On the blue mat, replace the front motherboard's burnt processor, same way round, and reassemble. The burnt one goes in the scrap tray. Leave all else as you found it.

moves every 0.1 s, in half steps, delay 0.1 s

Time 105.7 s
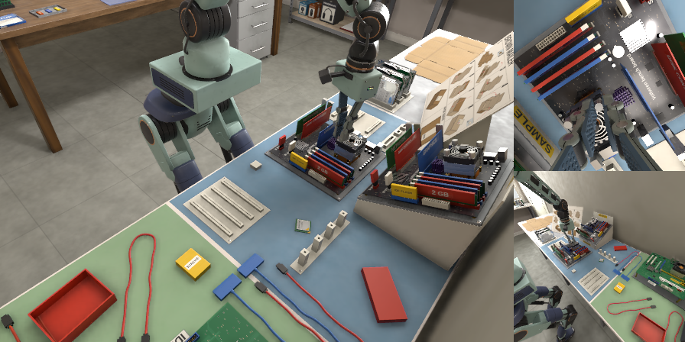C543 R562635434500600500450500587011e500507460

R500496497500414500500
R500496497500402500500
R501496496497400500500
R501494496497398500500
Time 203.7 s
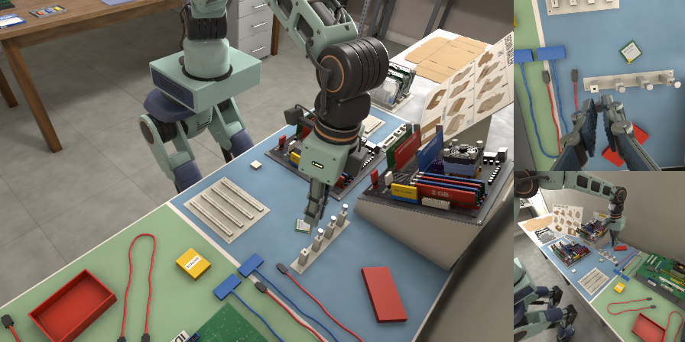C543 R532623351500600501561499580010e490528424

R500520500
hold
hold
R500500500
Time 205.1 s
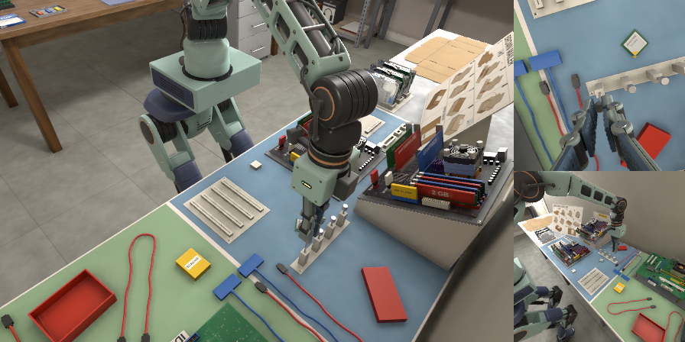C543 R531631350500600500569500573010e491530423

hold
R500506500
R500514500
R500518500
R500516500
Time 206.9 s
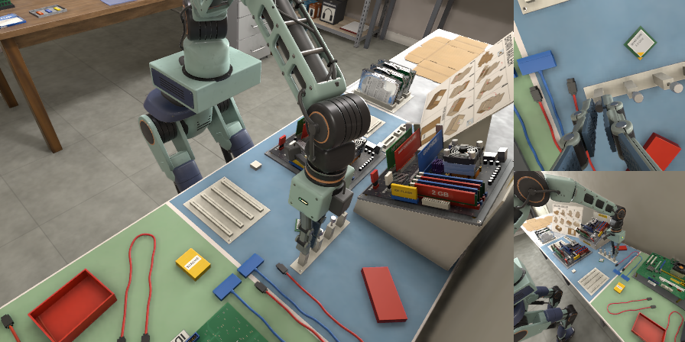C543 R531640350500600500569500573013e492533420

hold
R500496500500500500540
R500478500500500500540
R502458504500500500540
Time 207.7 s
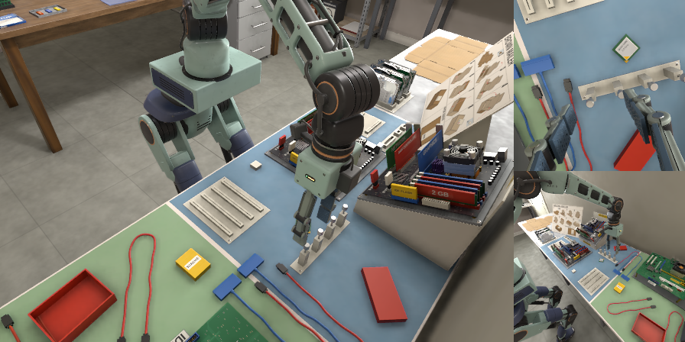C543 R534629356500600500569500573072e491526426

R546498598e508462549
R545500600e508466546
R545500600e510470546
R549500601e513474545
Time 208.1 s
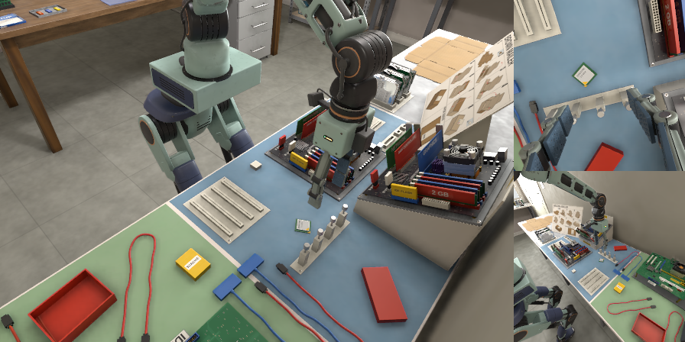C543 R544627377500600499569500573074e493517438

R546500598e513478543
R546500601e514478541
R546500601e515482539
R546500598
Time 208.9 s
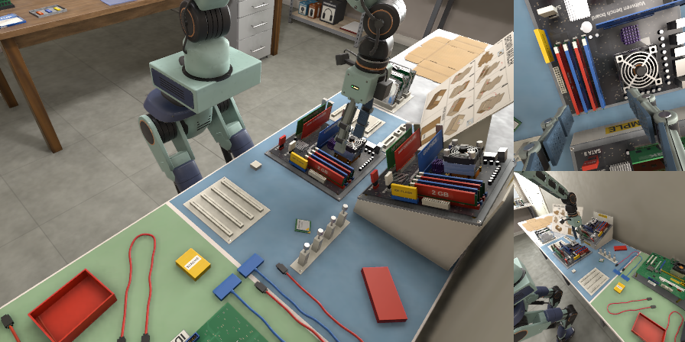C543 R564627421500600500569500573074e499508456

R523520553
R512526527
R505518506
hold
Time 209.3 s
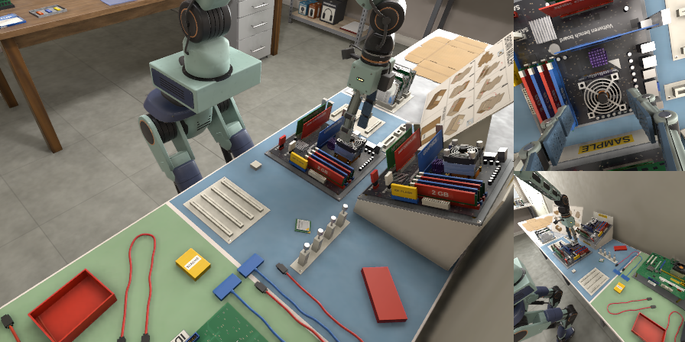C543 R570631433500600500569500573074e503509459

hold
hold
R502516504
R502534507
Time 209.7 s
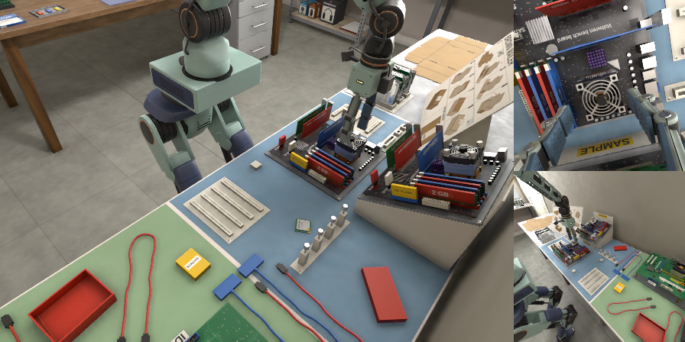C543 R570632433500600500569500573074e504509459

R502548504
R499550502500498500500
R500540500
R500528500
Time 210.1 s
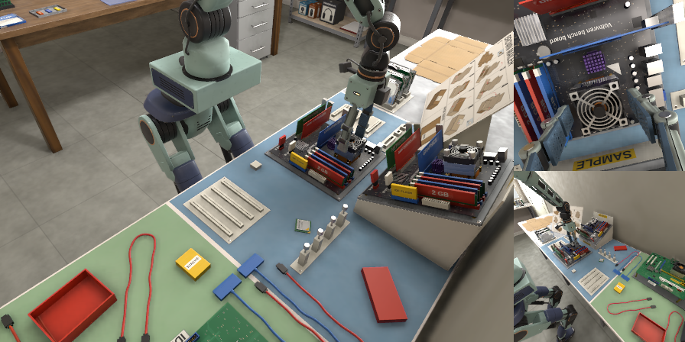C543 R570641434500600500568500573074e508512456

R500514500
hold
hold
R500498500500500500460
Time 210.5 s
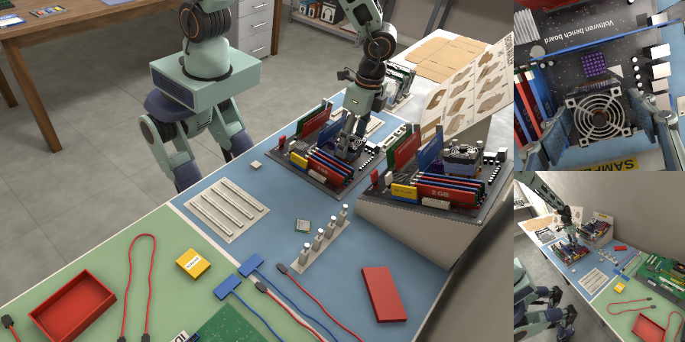C543 R570645434500600500568500573074e510514455

R500498500500500500460
R500500500500500500460
R500500500500500500460
R500500500500500500490
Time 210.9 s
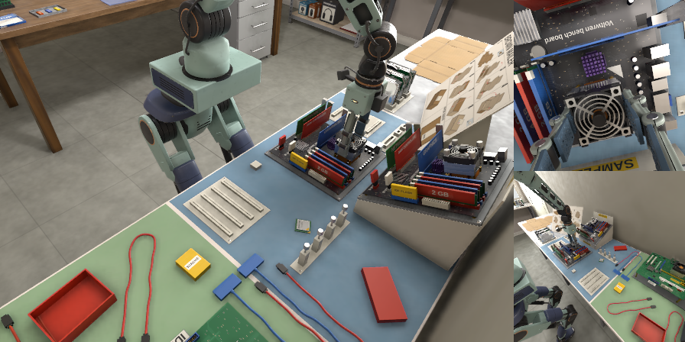C543 R570645434500600500568500573056e509513455

R500500500500500500490
R500500500500500500490
hold
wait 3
R500488500
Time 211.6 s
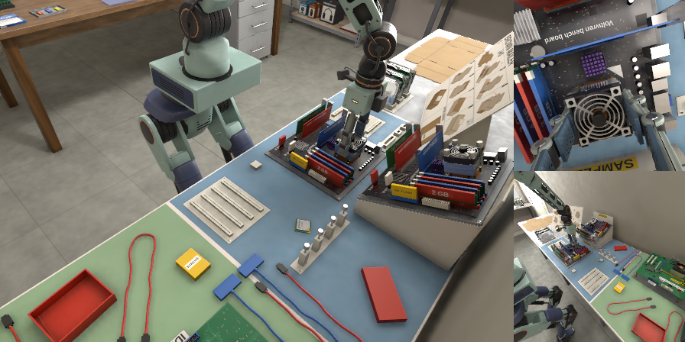C543 R570645434500600500568500573056e509513455

R498472499
R495450496
R486438489
R462448468
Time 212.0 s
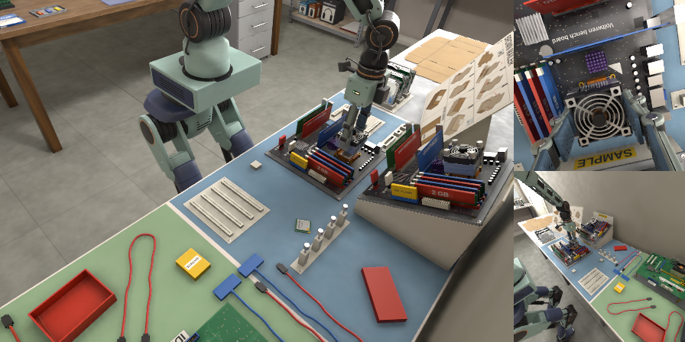C543 R569637433500600500568500573056e506511457

R437468444
R423486433
R421496432
R420502434499502502500
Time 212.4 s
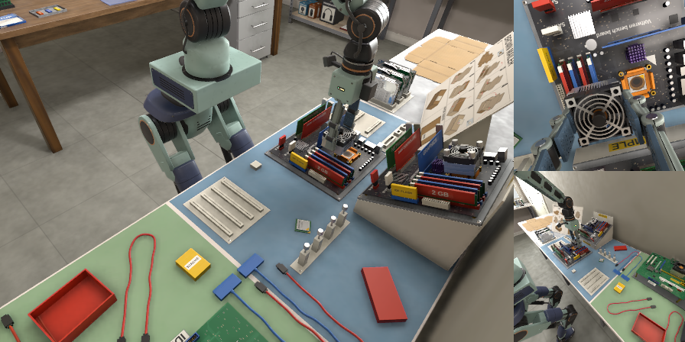C543 R555631421501600500568499573056e496506458

R420502431
R421508432e467502477
R424520434
R431540442
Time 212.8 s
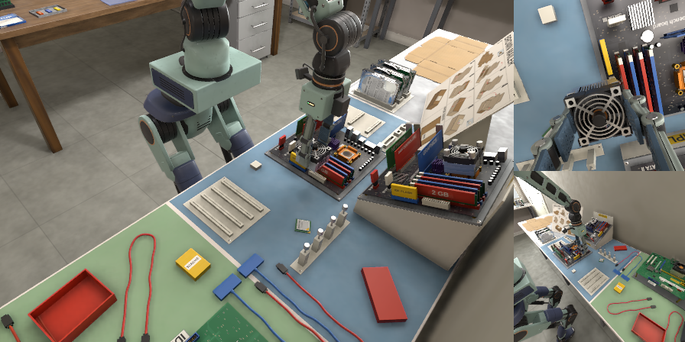C543 R538632406501600500569499573056e489506455

R444556452
R466566469
R485562486
R495546496
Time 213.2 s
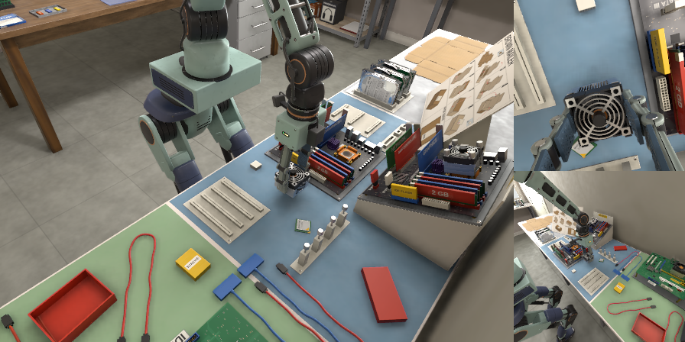C543 R528643398501600501569499573056e487510445

R500528500
R500512500
hold
hold
R500502500499500502516
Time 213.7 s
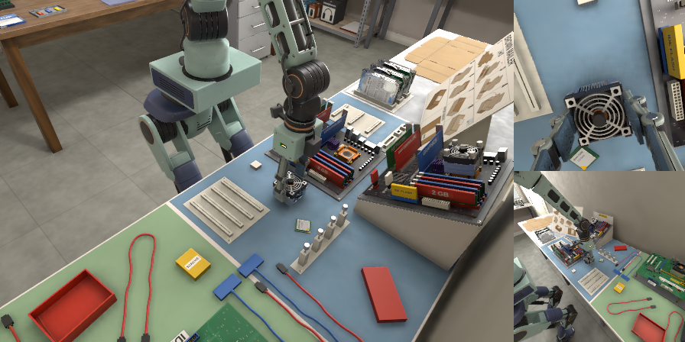C543 R527650397500600500569500573056e489513441

R500496500
R500480500500500500500
R500458503
R507438508
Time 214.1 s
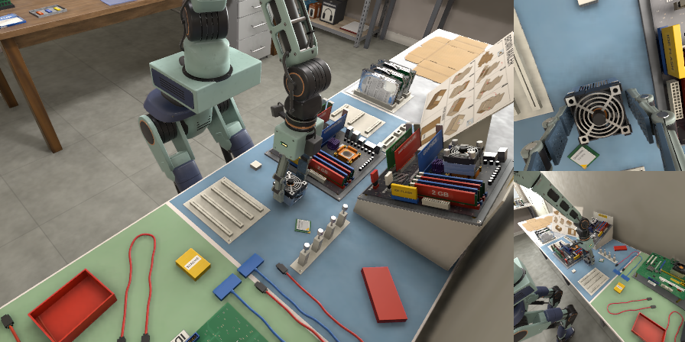C543 R527648397500600500569500573072e489512442

R519428517500500500495
R546446538
R569476558
R580494566
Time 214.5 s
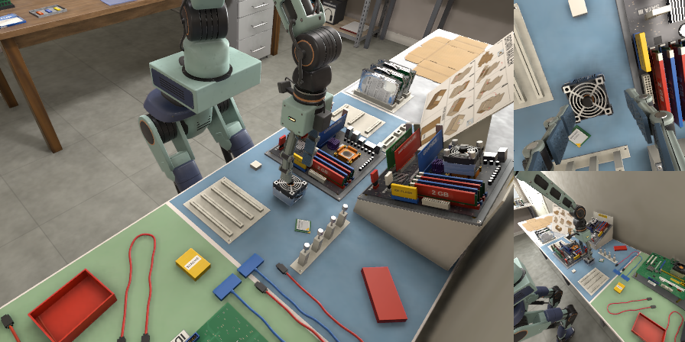C543 R532635402501600500569500573067e487507451

R580500569
R580500569
R579500568
R580502569
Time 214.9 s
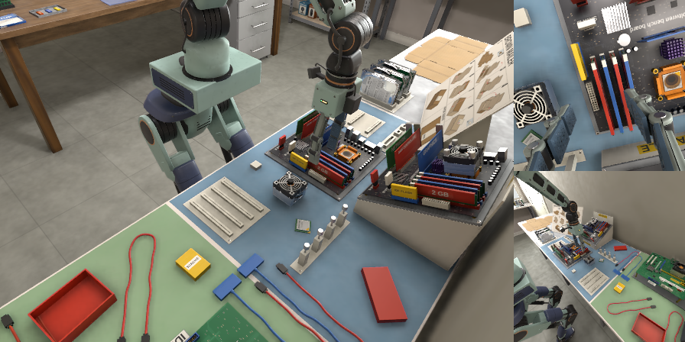C543 R550634416500600499569501573067e495507456

R578506565
R567522557
R550538543
R526540522
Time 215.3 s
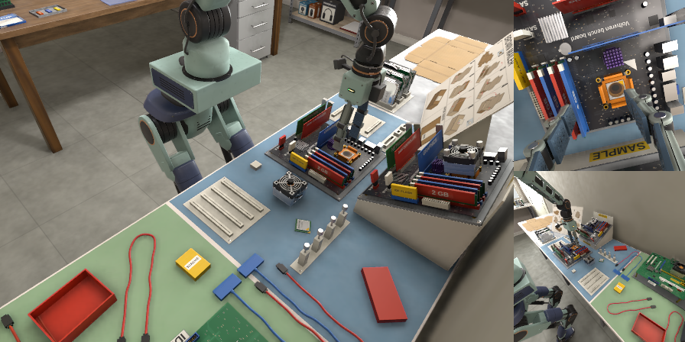C543 R566636431499600499569501573067e504510458

R510536507
R501520498
hold
hold
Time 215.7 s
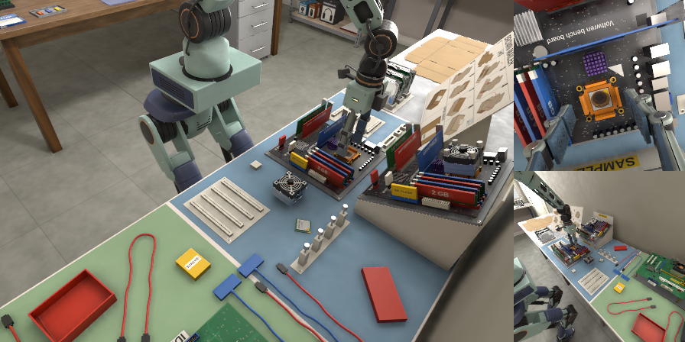C543 R570644433500600500569501573067e509513456

hold
R500514503
R500528503
R500530503
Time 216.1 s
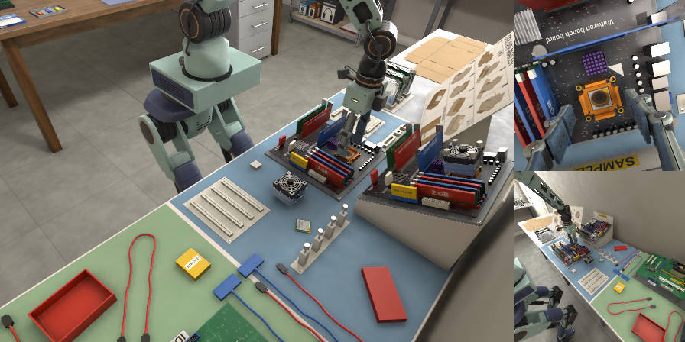C543 R570645434500600500569500573067e510514456

R500522500
R500510500
R500502500
hold
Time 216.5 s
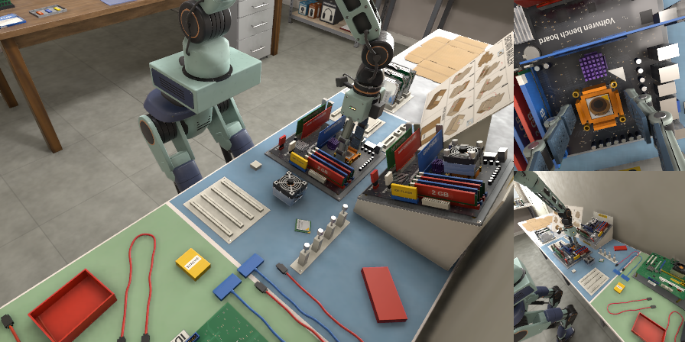C543 R570650434500600500569500573067e512516454

R500500500500500500460
R500500500500500500460
R500500500500500500460
R500500500500500500460
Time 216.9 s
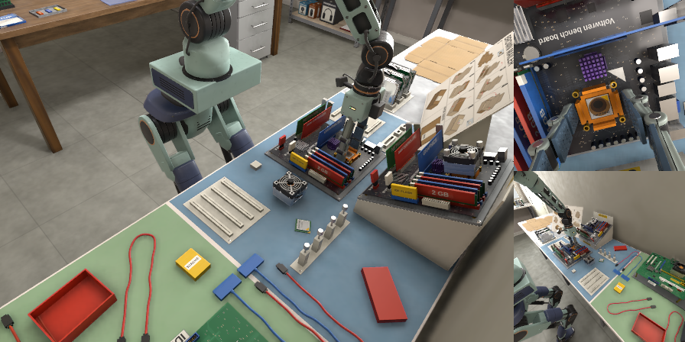C543 R570650434500600500569500573055e512516454

R500500500500500500490
R500500500500500500490
R500500500500500500490
hold
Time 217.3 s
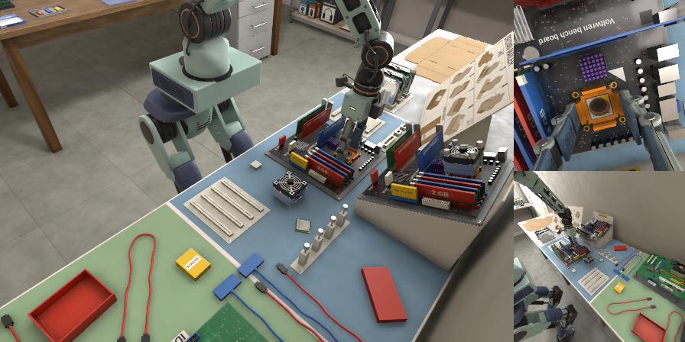C543 R570650434500600500569500573052e512516454

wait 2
R500490500
R500480500
R500474500
R498470499
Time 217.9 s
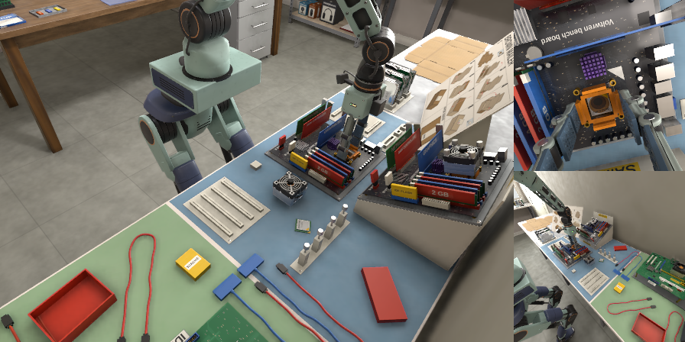C543 R570647434500600500569500573052e511515455

R497452498e472482506
R490434497
R465428486
R439432474
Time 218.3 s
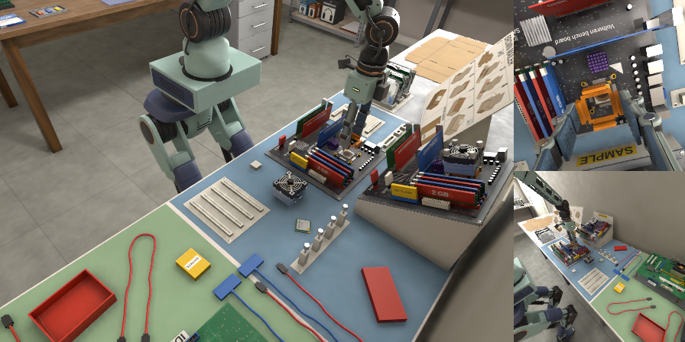C543 R568635433500600499569500573052e505510458

R417452464
R406476458
R403492456
R398498455
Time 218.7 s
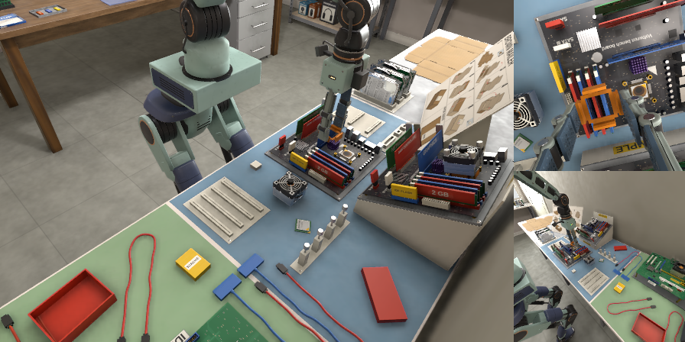C543 R550626425501600500569500573052e491503463

R398506455
R402514457
R406530458
R414548461
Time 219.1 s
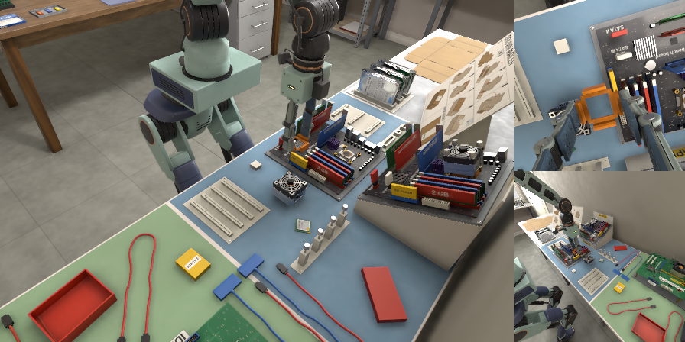C543 R528628415501600500569499573052e483501466

R430570466
R450582477
R471580488
R489568494
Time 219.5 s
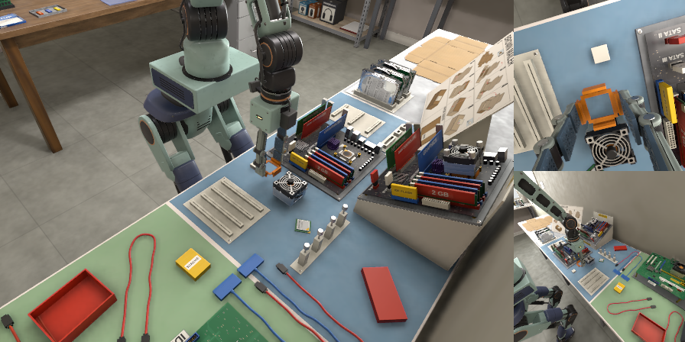C543 R514644409500600501569499573052e482504456

R498550499
R500530500
hold
R500504500
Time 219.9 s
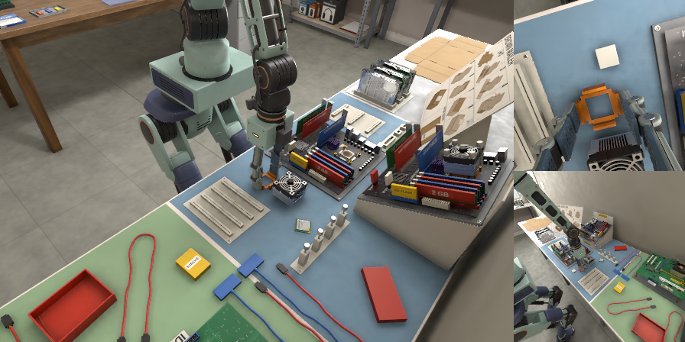C543 R513653409500600500569500573052e486508448

hold
hold
R500502500500500500513
R500496500
R500476500
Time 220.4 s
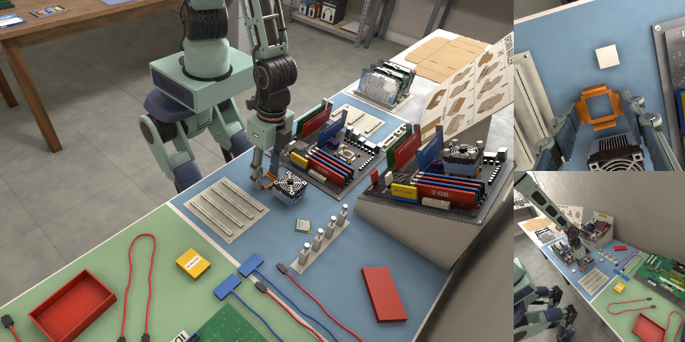C543 R513653409500600500569500573055e486508448

R503454502500500500473
R518434509
R539424518
R568438530
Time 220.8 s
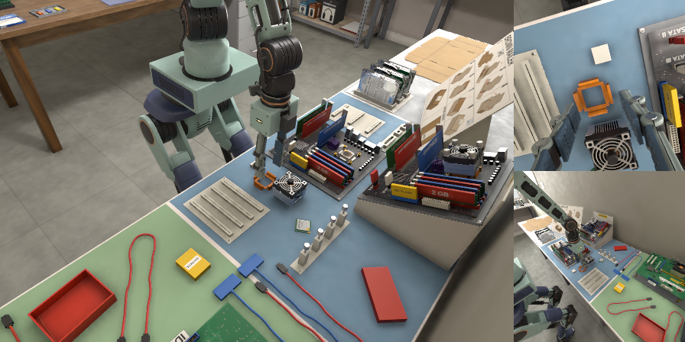C543 R515642410500600500569500573049e483505455

R589462538
R600484544
R602494545
R604500545
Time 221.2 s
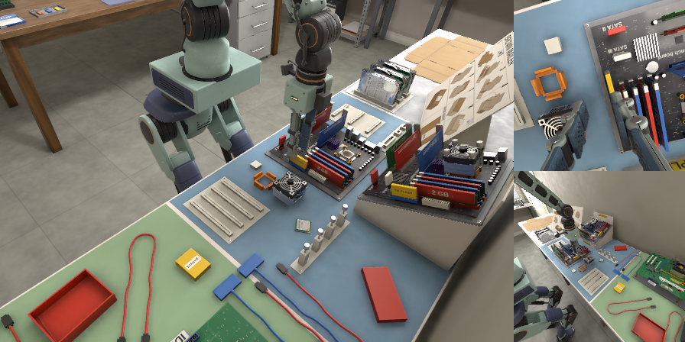C543 R535634418499600500569501573033e487503461

R606502546
R602502545e543518487
R597506544
R586524536
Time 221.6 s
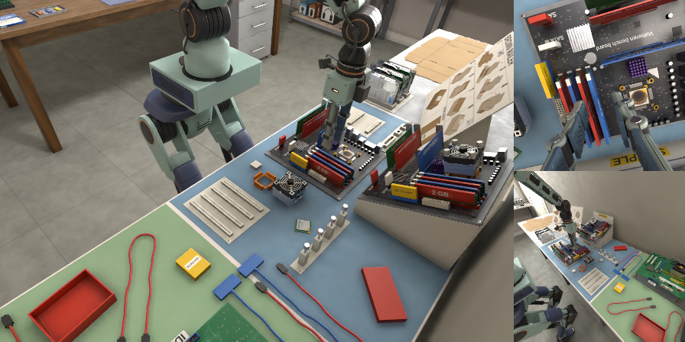C543 R558635428499600500569501573033e497506459

R568542530
R538546516
R514540505
R501522498
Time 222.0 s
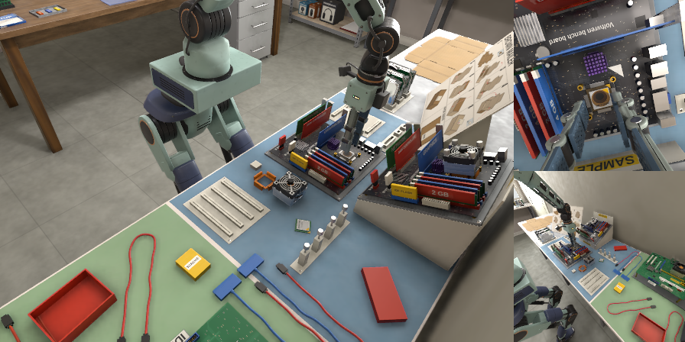C543 R570643434499600500569501573033e509513456

hold
hold
hold
R502512501
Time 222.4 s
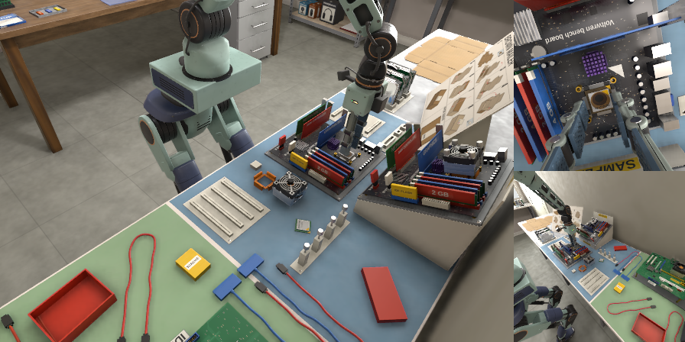C543 R570645433499600500569500573033e510514455

R500522503
R500524503
R500516500
R498508499
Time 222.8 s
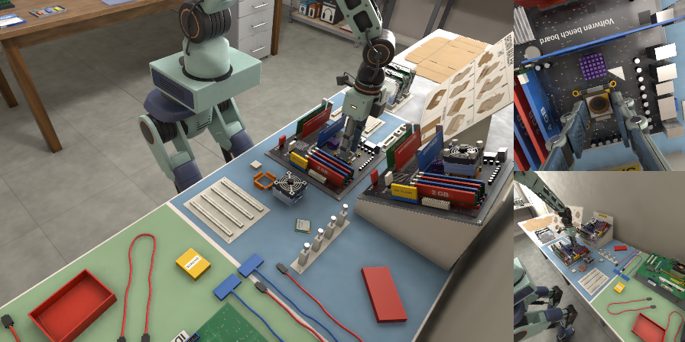C543 R570649434499600500569500573033e512515454

hold
hold
R500502500500500500490
R500502500500500500490
R500502500500500500490
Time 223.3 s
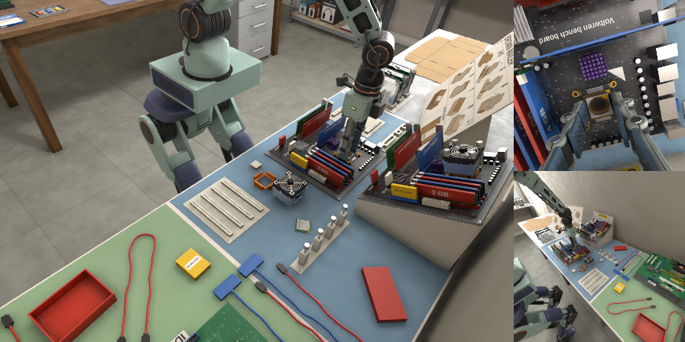C543 R570649434500600500569500573033e512516454

hold
hold
hold
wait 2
R500486500
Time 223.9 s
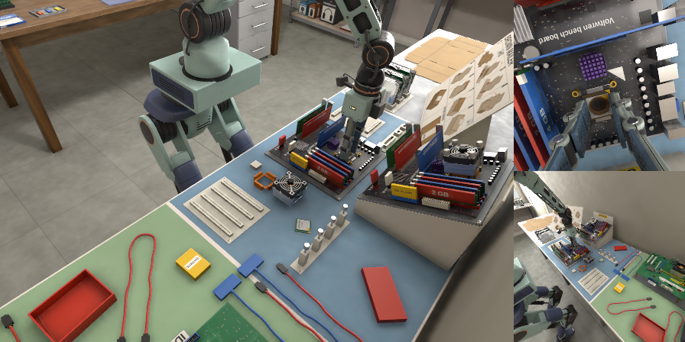C543 R570649434500600500569500573028e512516454

R497466498
R489442491
R475432483
R450444464
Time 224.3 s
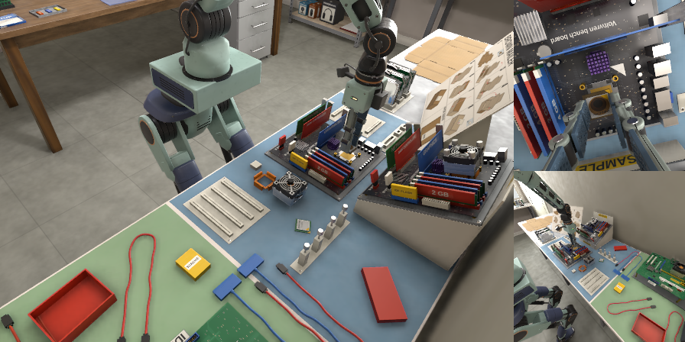C543 R568640432500600500568500573028e508512456

R425466443
R414486434
R410498433
R410500433
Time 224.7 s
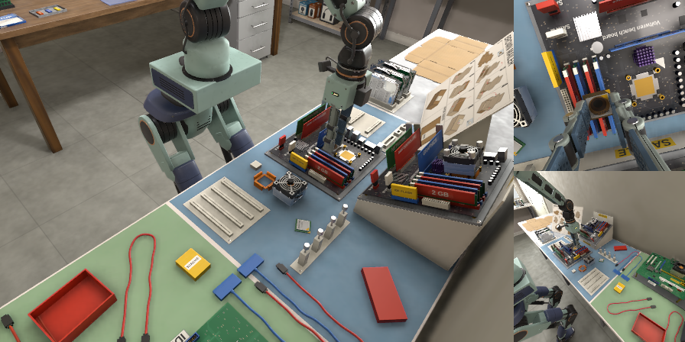C543 R552634420500600500569500573028e497507458

R413500433
R413500433
R411500432
R411500432
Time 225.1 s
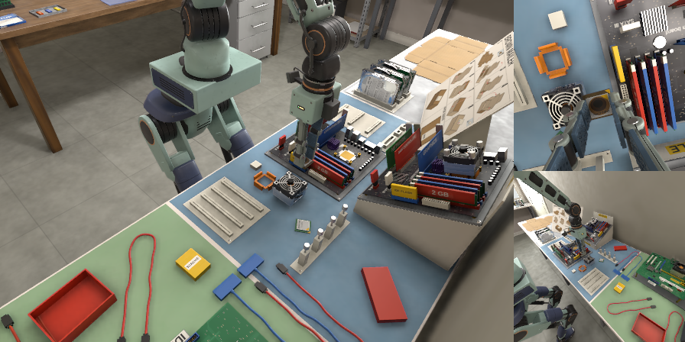C543 R532634406500600501569499573028e488506455

R413500433
R411500432
R412500435
R412500435e464508472
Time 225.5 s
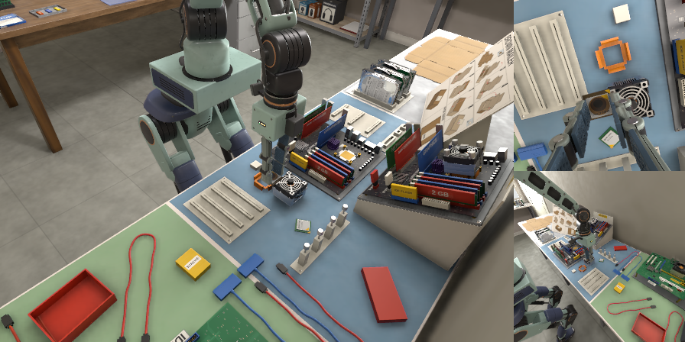C543 R513634391500600501569499573028e481506451

R412500435
R411500432
R411500432
R410500433
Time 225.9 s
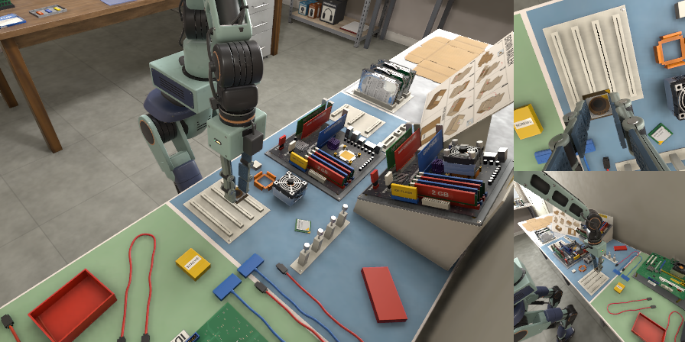C543 R493634376500600501569499573028e474509444

R412500435
R412500435
R413500433
R411498432
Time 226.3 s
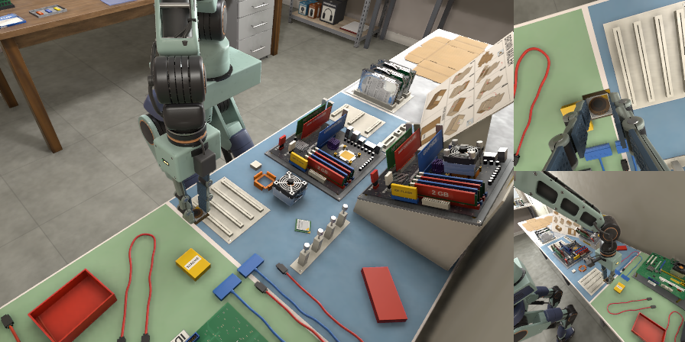C543 R474634362500600501569499573028e467514436

R413498433
R412500435
R412500435
R412500435
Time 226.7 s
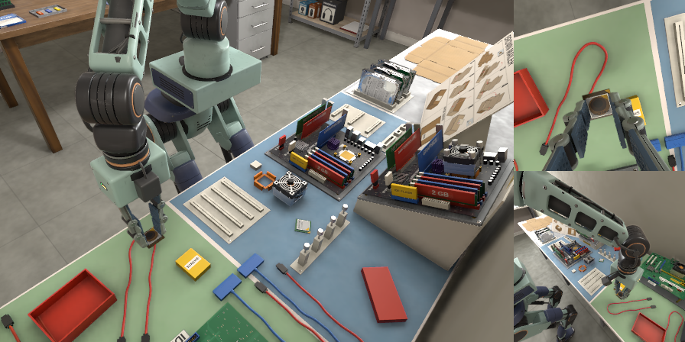C543 R454634347500600501569499573028e458523427

R413500433
R411504432
R414510434
R427524444
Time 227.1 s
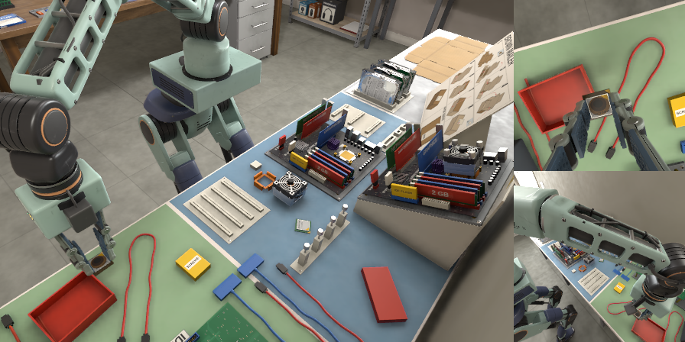C543 R435634333501600501568498573028e450537417

R443538456
R467540474496500502500
R485532486
R498516496
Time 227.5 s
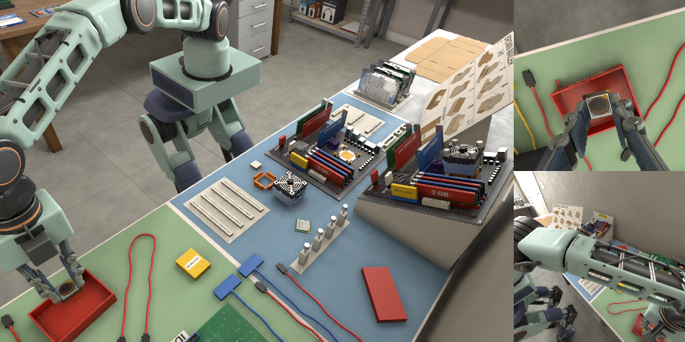C543 R424642325500600500568499573028e444554409

hold
hold
hold
R504512495
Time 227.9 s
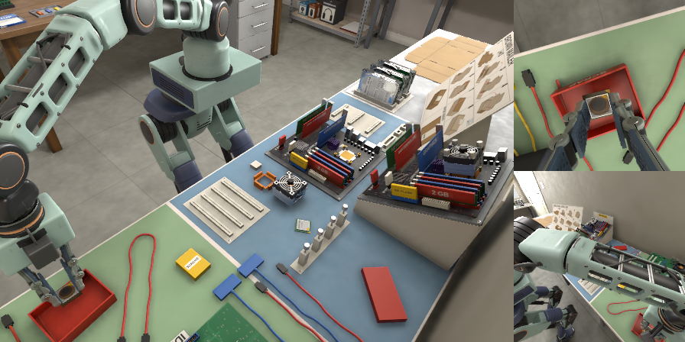C543 R424644325500600500568500573028e444554409

R506524492
R506534495
R502532497
R500528500
